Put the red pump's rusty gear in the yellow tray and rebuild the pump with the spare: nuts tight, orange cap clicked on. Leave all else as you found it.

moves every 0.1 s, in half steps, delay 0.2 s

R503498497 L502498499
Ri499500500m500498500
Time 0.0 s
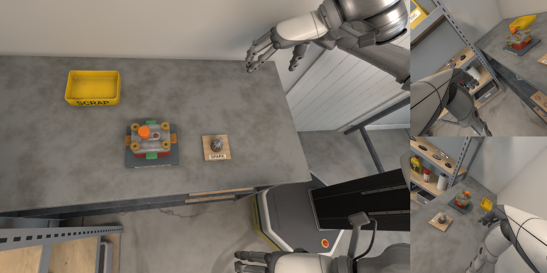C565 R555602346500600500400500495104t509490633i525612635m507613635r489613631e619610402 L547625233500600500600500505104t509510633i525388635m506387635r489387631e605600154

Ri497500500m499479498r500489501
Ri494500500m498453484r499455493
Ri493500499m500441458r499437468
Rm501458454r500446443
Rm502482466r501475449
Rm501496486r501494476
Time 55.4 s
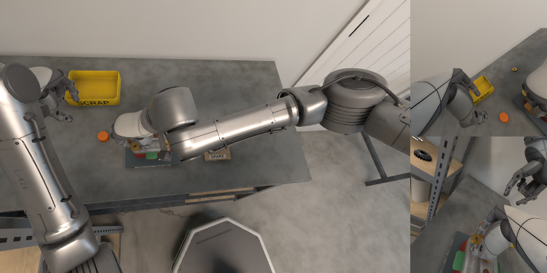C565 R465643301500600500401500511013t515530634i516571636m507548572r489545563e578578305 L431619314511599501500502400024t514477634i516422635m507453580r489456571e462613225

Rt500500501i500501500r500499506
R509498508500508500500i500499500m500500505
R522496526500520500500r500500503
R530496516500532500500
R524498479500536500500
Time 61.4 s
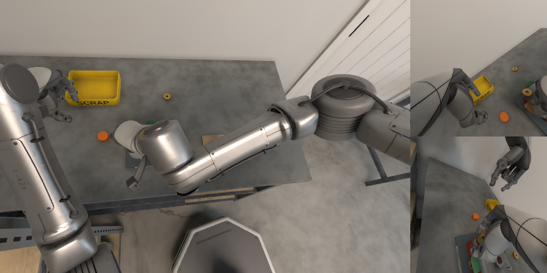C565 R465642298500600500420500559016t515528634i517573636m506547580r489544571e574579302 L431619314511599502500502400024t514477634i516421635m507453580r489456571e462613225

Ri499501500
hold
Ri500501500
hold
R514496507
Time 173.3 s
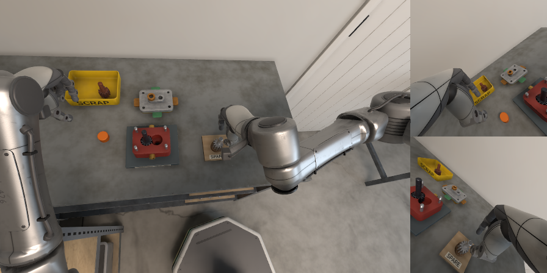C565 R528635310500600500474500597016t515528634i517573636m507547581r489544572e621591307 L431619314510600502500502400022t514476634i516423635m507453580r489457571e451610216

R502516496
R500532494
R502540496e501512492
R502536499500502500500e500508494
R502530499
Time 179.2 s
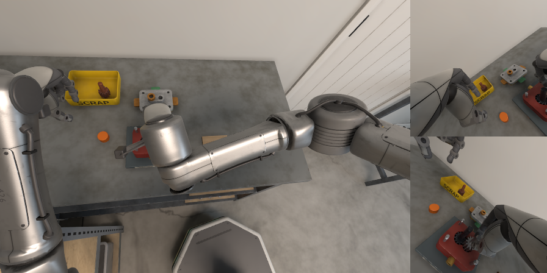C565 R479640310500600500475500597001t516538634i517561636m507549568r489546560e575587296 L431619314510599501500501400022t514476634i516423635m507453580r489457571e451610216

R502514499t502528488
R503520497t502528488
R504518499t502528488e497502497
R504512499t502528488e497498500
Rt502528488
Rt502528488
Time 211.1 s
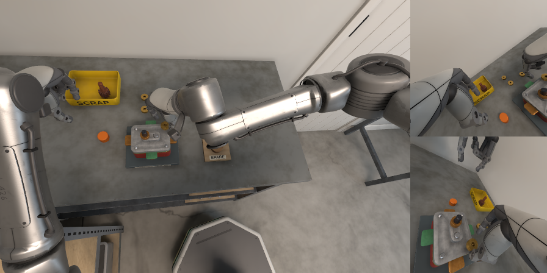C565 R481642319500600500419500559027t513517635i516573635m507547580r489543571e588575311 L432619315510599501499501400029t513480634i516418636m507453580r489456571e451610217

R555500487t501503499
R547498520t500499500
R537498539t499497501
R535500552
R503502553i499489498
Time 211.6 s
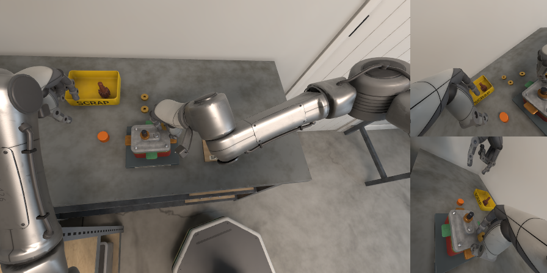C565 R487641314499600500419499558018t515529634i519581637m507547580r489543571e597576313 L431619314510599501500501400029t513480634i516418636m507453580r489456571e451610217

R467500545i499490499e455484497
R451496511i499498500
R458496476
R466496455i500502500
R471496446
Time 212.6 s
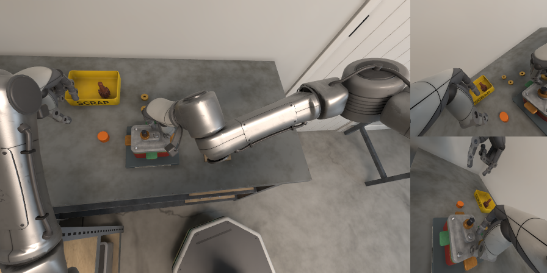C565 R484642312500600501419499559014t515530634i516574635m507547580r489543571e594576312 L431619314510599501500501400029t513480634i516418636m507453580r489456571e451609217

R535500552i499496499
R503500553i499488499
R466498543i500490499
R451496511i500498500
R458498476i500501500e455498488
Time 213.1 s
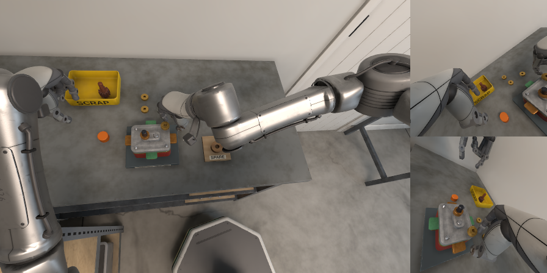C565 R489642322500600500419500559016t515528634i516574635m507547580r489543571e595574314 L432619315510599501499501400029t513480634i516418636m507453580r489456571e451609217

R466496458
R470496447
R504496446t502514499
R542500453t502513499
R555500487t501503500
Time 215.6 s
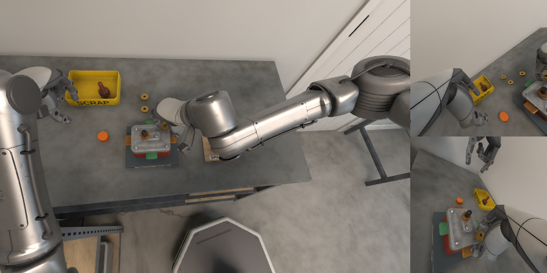C565 R489642317500600501419499559021t515528634i516584636m507547580r489543571e599575314 L431619314510599501500501400029t513480634i516418636m507453580r489456571e451610217

R451496511i500498500
R447498482500500500500
R456496464i500502501
R469496453e464504486
R500496455t502514499
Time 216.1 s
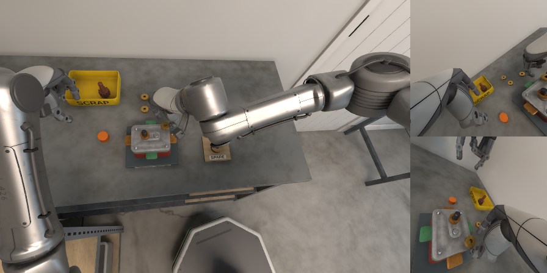C565 R482642321501600500419501559026t513518635i516573635m507547580r489543571e590574312 L431619315510599501499501400029t513480634i516418636m507453580r489456571e451610217

R532498464t502512499
R553500488t501503500
R556498512t500499500
R549498532
R538500544t500498500i499494499
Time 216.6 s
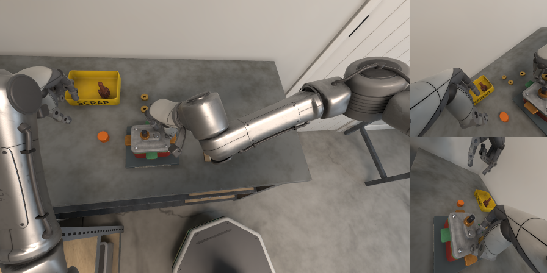C565 R486642313499600500419499559015t515530634i517576636m507547580r489543571e595576313 L431619314510599501500501400029t513480634i516418636m507453580r489456571e451610217

R507502544i500486498e498482507
R472498535i500490498
R451496511i500498499
R449498484i500501500
R459498465i500502501
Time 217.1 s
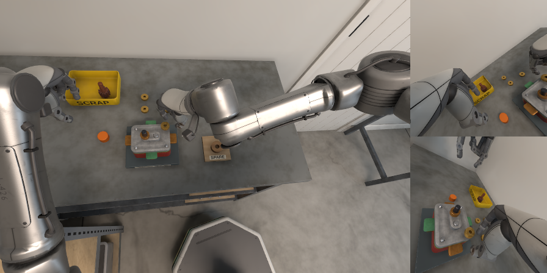C565 R487642323500600500419500559015t515528634i516571635m507547580r489543571e594573313 L432619315510599501499501400029t513480634i516418636m507453580r489456571e451609217

R469496453
R498496452t503514499
R531498462t502513499e524508506
R553500488t501504500e544502514
R557498514t500499500e546496516
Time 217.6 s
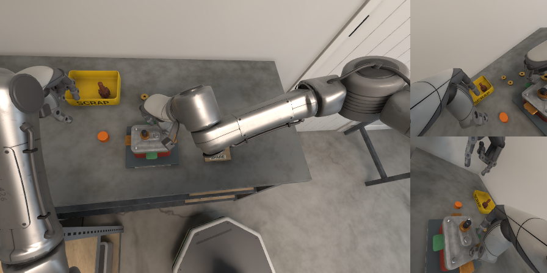C565 R481642314500600500419500559016t515528634i516573636m507547580r489543571e590576311 L431619314510599501500501400029t513480634i516418636m507453580r489456571e451610217

R549498532
R538502544
R508502543t500499500i500487498
R472498535t500499500i500490498
R451496511i500498499
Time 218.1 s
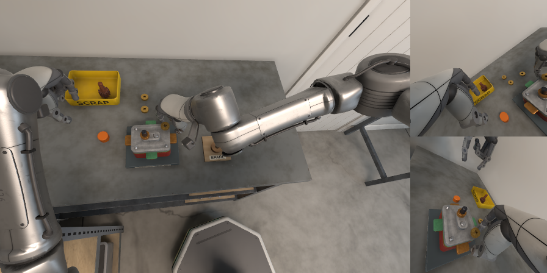C565 R491642319500600500419500559017t515528634i516576636m507547580r489543571e599574314 L431619315510599501500501400029t513480634i516418636m507453580r489456571e451610217

R447498482i500501500
R457498463e451502484
R469496453i500502501
R500496455t503514499
R532498461t502513498
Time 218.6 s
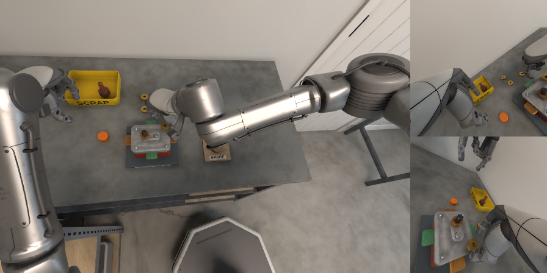C565 R481642319500600500419500559027t513516635i517573635m507547580r489543571e588574311 L432619315510599501499501400029t513480634i516418636m507453580r489456571e451610217

R553500488t501504500
R556498512t500499500
R549498532e539488517
R538500544i499494499
R507500544i499486498
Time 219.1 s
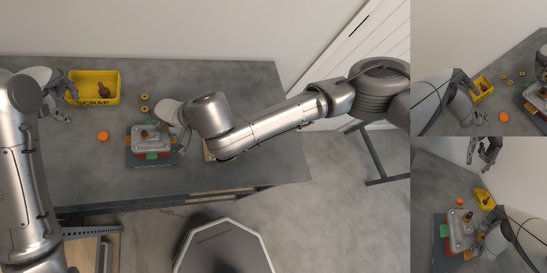C565 R488642314499600500419499559020t515529634i518584637m507547580r489543571e597575314 L431619314510599501500501400029t513480634i516418636m507453580r489456571e451610217

R472498535i500489498
R451496511i500497499
R449498484i500501500
R459498465i500503501
R469498453e463506485
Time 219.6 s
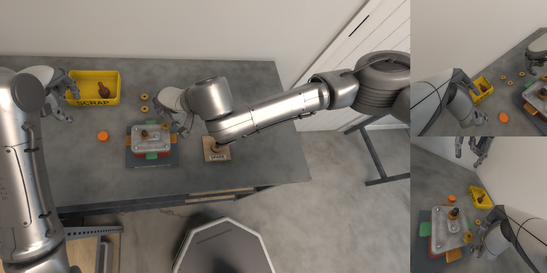C565 R484642322500600500419500559017t514526634i516571635m507547580r489543571e592574313 L431619315510599501499501400029t513480634i516418636m507453580r489456571e451610217

R499498453t503514499
R531498462t502513499
R553498488t501504500
R556498512t500499500
R549498532
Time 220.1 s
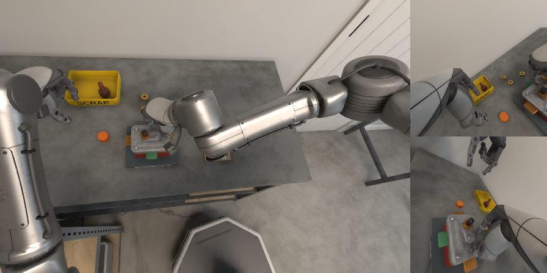C565 R483642313500600500419500559014t515530634i516574636m507547580r489543571e593576312 L431619314510599501500501400029t513480634i516418636m507453580r489456571e451610217

R538502541t500497500i499494499
R503502521i499486498e491490502
R465500496i500489498e455492491
R461498489i500496499
hold
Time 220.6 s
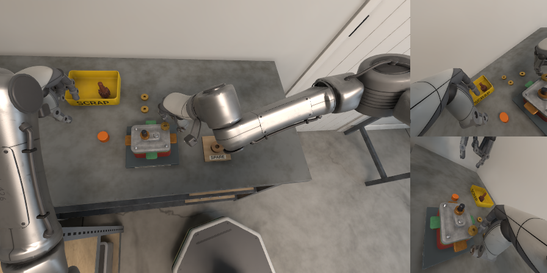C565 R489643319499600500419500559017t515528634i516574635m507547580r489543571e596574313 L432619315510599501499501400029t513480634i516418636m507453580r489456571e451609217

hold
Ri500502500
hold
Ri500502501
hold
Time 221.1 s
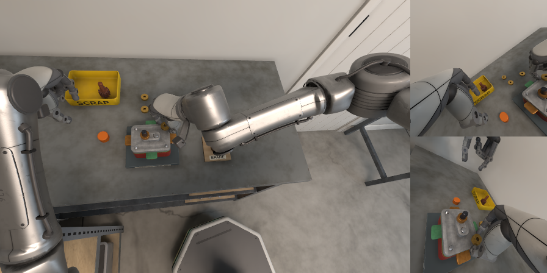C565 R485643318500600500419500559016t515527634i516572635m507547580r489543571e593574313 L431619314510599501500501400029t513480634i516418636m507453580r489456571e451609217

hold
R497496476
R496494459
R515496474
R535498507
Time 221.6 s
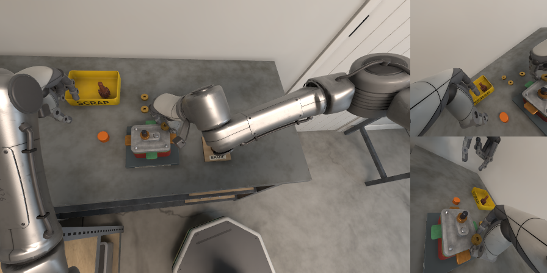C565 R485643315500600500419500559017t515527634i516574636m507547580r489543571e593575312 L431619314510599501500501400029t513480634i516418636m507453580r489456571e451609217

R545500533
R541500547i499495499
R512502548i499488498e499484508
R475498535i500490498
R451496511i500498499
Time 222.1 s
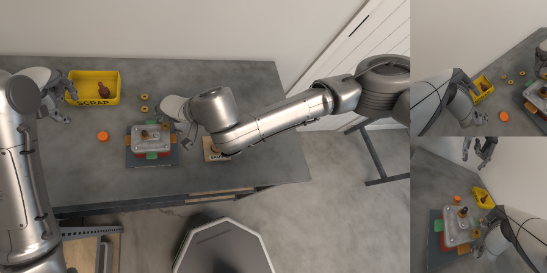C565 R490642318500600500419500559020t515527634i516580637m507547580r489543571e599575314 L431619314510599501500501400029t513480634i516418636m507453580r489456571e451609217

R446496483i500501500
R456498464
R471498451501494502500t501507499
R505498454501482502500t503515499
R539498463500472500500t502513498e541486520
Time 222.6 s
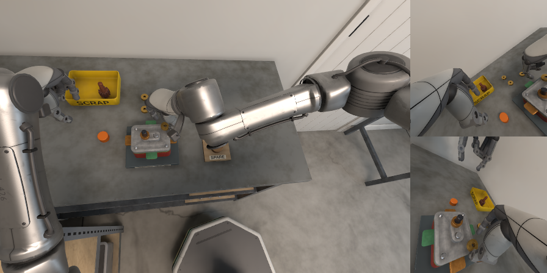C565 R480642318500600500419500559028t513516635i516573635m507547580r489543571e588574311 L431619314510599501499501400029t513480634i516418636m507453580r489456571e451610217

R559498494498466501500t501503500e557474529
R558498524498462501500t500499500e554458532
R542500545500462500500t500497501
R525500553502464499500
R496500522499464498500i500488499
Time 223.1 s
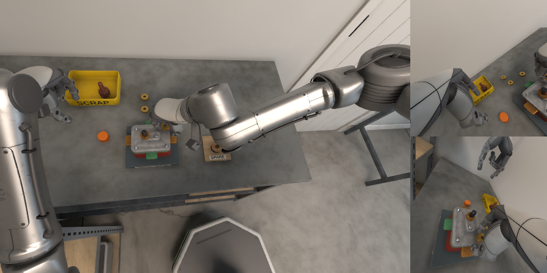C565 R488642315499600500406499534019t515529634i517582636m507547580r489543571e599567317 L431619314510599501500501400029t513480634i516418636m507453580r489456571e451610217

R473498487498466501500i500489499
R473498475500478500500
R490498485500492500500i500496499
Ri501500500
Ri500503500
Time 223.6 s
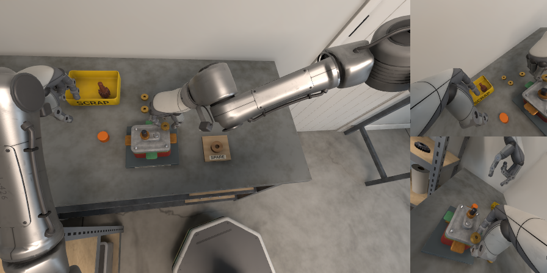C565 R485643318500600500400500509015t515528634i516571635m507547580r489543571e593559318 L431619315510599501499501400029t513480634i516418636m507453580r489456571e451610217

hold
hold
hold
hold
hold
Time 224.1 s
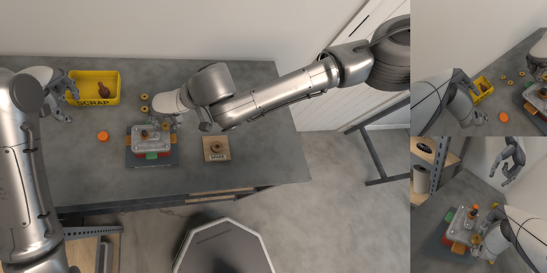C565 R485643318500600500400500510016t515528634i516573635m507547580r489543571e593559318 L431619315510599501499501400029t513480634i516418636m507453580r489456571e451610217

Rt501503500
Rt501506500i500496500
hold
Rt501505500
Rt500502499i500499500
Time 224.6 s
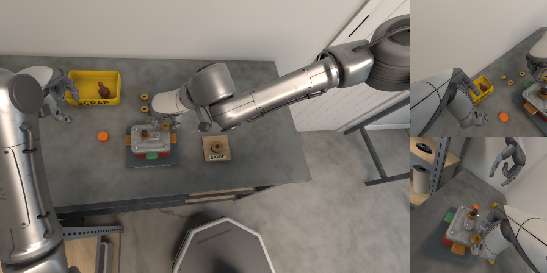C565 R485643318500600500400500510011t515531635i516571635m507547580r489543571e593559318 L431619314510599501500501400029t513480634i516418636m507453580r489456571e451610217

Rt503524491i504478492m500500499r500500499
R502498499t506545477i508458478m500500496r500500497
Rt510557462i512447462
Rt509555463i511448463m500500497r500500497
Rt509555463m500500497r500500497
R499496498500504500500t509553465m500500497r500500497
R496496498500526500500t508551466m500500497r500500497
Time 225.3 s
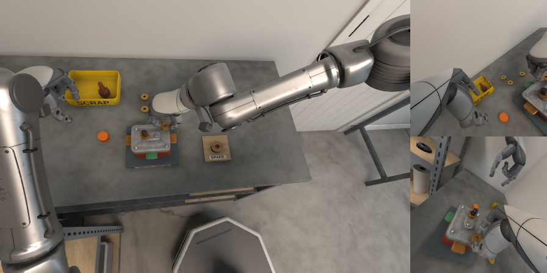C565 R486643318500600500400500510006t516537633i517571634m507547576r489543567e593559318 L432619314510599501499501400029t513480634i516418636m507453580r489456571e451610217

R495496497500552500500t508550466m500500497r500501497
R496494498501566502500t508551466m500500497r500501497
R496494498501570502500t508551466m500500497e489560472
R497494500501570502500t508551466m500501497r500501498
R496494501501566502500t508551466
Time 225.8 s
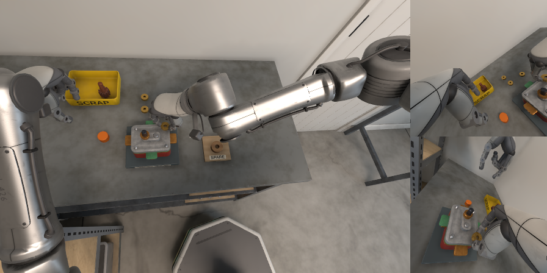C565 R486643318500600499410500543006t516537633i517572634m507547571r489544562e595572314 L432619314510599501499501400029t513480634i516418636m507453580r489456571e451609217

R496494501503544500500t508551466m500501498r500501499
Rt508551466r499502499
Rt508551466
Rt508551466
R497494503501506502500t508551466
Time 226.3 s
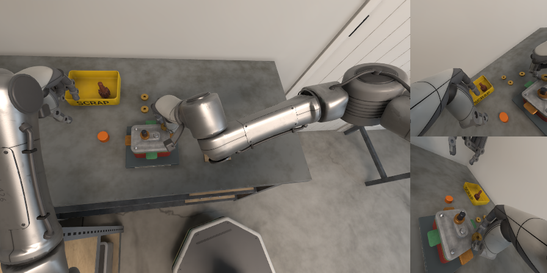C565 R486643317500600500432500573007t516537633i517571633m507548567r489547560e591578310 L431619314510599501500501400029t513480634i516418636m507453580r489456571e451609217

R497494503500530500500t508551466e477508488
R497494503500552500500t508551466
R497494503501544502500t508551466
Rt508551466
Rt508551466
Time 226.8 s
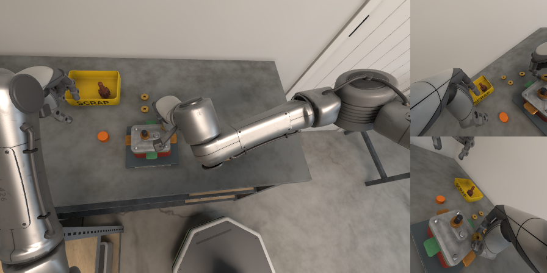C565 R486643317500600499452500588007t516537633i517571633m507548567r488547560e587582307 L431619314510599501500501400029t513480634i516418636m507453580r489456571e451610217

Rt508551466
R498494504502506499500t508551466
R498494504502530499500t508551466
R498494504500552500500t508551466e455512470
R498494504501544502500t508551466
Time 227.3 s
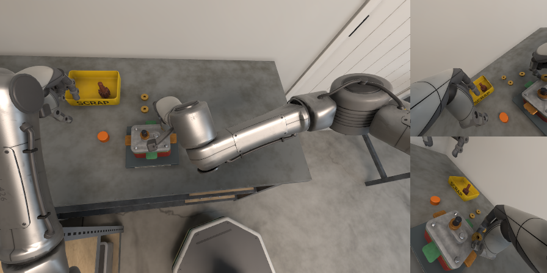C565 R486643317500600500460500592007t516537633i517571633m507548567r488547560e584583305 L431619314510599501500501400029t513480634i516418636m507453580r489456571e451610217

Rt508551466
R501494504t508551466
Rt507551466
Rt505541478i509455477
Rt501515495i502483495
